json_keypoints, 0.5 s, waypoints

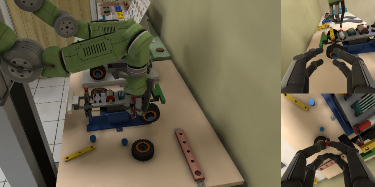R 376 -198 158, 1 -1 -100, 57 82 0, 9, tips 19 -13 146, 18 12 146, -18 7 145, -18 -3 146. L 441 80 161, 12 -90 -42, -97 0 -26, 26, tips 18 21 147, 18 -21 146, -18 -21 147, -18 21 146. Base. Camera 281 -809 670, 14 80 -58, 99 -17 0
{"right": {"points": [374.5, -197.6, 277.6, 367.5, -210.4, 157.6, 384.1, -186.3, 157.6], "thumb": [18.7, -13.4, 145.8], "index": [18.4, 11.9, 146.0], "middle": [-18.4, 6.7, 145.5], "ring": [-18.4, -3.4, 146.0]}, "left": {"points": [426.9, 187.7, 211.9, 418.6, 79.7, 155.4, 462.8, 79.8, 167.4], "thumb": [18.1, 21.1, 146.9], "index": [18.4, -20.7, 146.4], "middle": [-18.4, -20.9, 147.0], "ring": [-18.4, 20.9, 146.3]}, "base": [0.0, 0.0, 0.000]}

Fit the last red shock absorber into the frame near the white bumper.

{"right": {"points": [237.7, -135.1, 296.2, 231.1, -142.9, 176.3, 244.5, -128.1, 176.2], "thumb": [18.7, 2.3, 138.4], "index": [18.4, -11.2, 134.4], "middle": [-18.4, -15.7, 133.2], "ring": [-18.4, 20.2, 131.9]}, "left": {"points": [426.0, 187.9, 212.4, 417.8, 80.0, 155.8, 462.0, 80.1, 167.7], "thumb": [18.0, 21.1, 146.9], "index": [18.4, -20.1, 146.5], "middle": [-18.4, -20.8, 147.0], "ring": [-18.4, 21.0, 146.3]}}
